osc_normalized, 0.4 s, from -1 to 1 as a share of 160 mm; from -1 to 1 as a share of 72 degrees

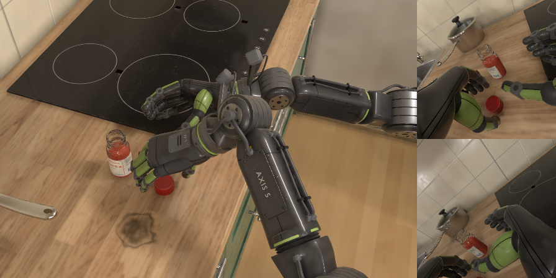R 703 -55 89, 45 87 -23, 89 -46 0, 74, tips 15 3 125, 21 91 126, 4 92 125, -12 92 122, -27 92 108. L 665 26 45, 17 -7 -98, -91 -40 -13, 58, tips 15 -10 124, 21 -83 126, 4 -84 125, -12 -84 122, -27 -86 109. Camera 411 507 737, 22 -63 -74, -94 -34 1

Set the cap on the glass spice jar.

[0.002, -0.001, -0.001, 0.000, 0.000, 0.000, -0.54, 0.000, 0.000, 0.000, 0.000, 0.000, 0.000, 0.000, 0.000, 0.000, 0.000, 0.000, 0.000, 0.000, 0.000, 0.000, 0.029, 0.002, -0.153, 0.039, 0.126, -0.003, -0.03, -0.001, -0.030, 0.000, 0.000, 0.032, 0.000, 0.000, 0.031, 0.000, 0.000, 0.030, 0.000, 0.000, 0.043, 0.000]
